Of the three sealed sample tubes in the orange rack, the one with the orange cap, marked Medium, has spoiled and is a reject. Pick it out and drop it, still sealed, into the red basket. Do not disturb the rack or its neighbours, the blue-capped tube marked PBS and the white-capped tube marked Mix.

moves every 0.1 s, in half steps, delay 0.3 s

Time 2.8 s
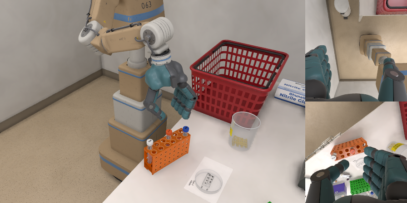C535 R515624416519598495592484537043t500465679i543534683m514534683r486534683l457534683e446584475 L582557643500600500444501417156t500597680i543407683m514407683r486407683l457407683e544492717

R496544502t500505500i500495500m500495500r500495500l500495500
R497556503t500501500i500499500m500499500r500499500l500499500
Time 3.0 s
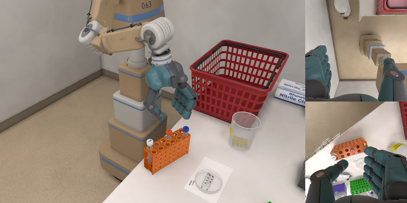C535 R515624416519598495592484537046t500463680i543535684m514535684r486535684l457535684e447584475 L582557643500600500444501417156t500597680i543407683m514407683r486407683l457407683e544492717

R497556503t500504500i500499500m500499500r500499500l500499500
R497552503t500502500i500498500m500498500r500498500l500498500
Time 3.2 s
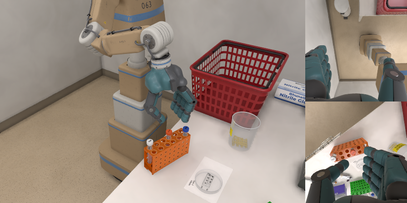C535 R515629416519598495592484536040t500466680i543531683m514531683r486531683l457531683e446585475 L582557643500600500444501417156t500597680i543407683m514407683r486407683l457407683e544491717

R497542503t500503500
R499534503t500507498i500496499m500496499r500496499l500496499
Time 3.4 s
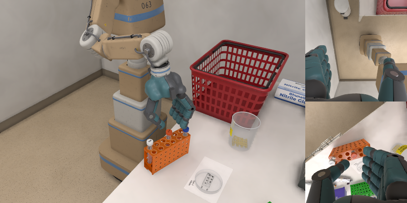C535 R515635416519598496592484537037t500467680i543530683m514530683r486530683l457530683e446588477 L582557643500600500444501417156t500597680i543407683m514407683r486407683l457407683e544491717

R499522503t500505500i500495500m500495500r500495500l500495500
R500514504t500509500i500491500m500491500r500491500l500491500
